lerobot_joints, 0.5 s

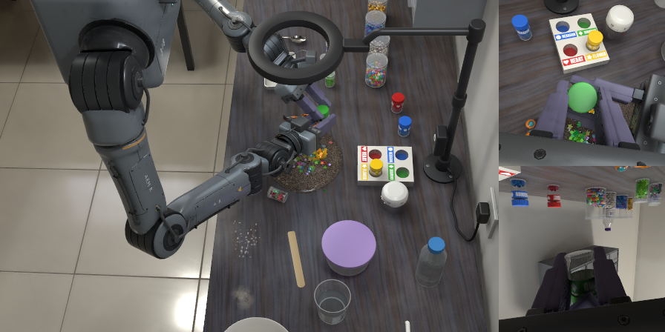R joints 4 20 -60 88 5 3 5, 394 103 124, 58 78 -22, -81 56 -16, 28. L joints -13 34 -40 122 8 -49 -158, 383 103 157, 64 -28 -71, -41 -91 -1, 31. Torso joints 528. Base. Camera 421 -1015 1498, -12 57 -81, 99 10 -8
{"right_j1.pos": 3.9, "right_j2.pos": 19.7, "right_j3.pos": -60.1, "right_j4.pos": 87.8, "right_j5.pos": 4.7, "right_j6.pos": 3.2, "right_j7.pos": 5.1, "right_grip.pos": 30, "left_j1.pos": -13.4, "left_j2.pos": 33.7, "left_j3.pos": -39.8, "left_j4.pos": 121.8, "left_j5.pos": 8.1, "left_j6.pos": -48.7, "left_j7.pos": -158.4, "left_grip.pos": 33, "t1.pos": 528.0, "forward.pos": 0.0, "left.pos": 0.0, "turn_left.pos": 0.0}

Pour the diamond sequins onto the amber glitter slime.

{"right_j1.pos": 4.0, "right_j2.pos": 19.6, "right_j3.pos": -60.2, "right_j4.pos": 87.3, "right_j5.pos": 4.7, "right_j6.pos": 3.2, "right_j7.pos": 4.8, "right_grip.pos": 66, "left_j1.pos": -13.5, "left_j2.pos": 33.8, "left_j3.pos": -39.6, "left_j4.pos": 122.1, "left_j5.pos": 7.6, "left_j6.pos": -48.8, "left_j7.pos": -157.9, "left_grip.pos": 0, "t1.pos": 528.0, "forward.pos": 0.0, "left.pos": 0.0, "turn_left.pos": 0.0}
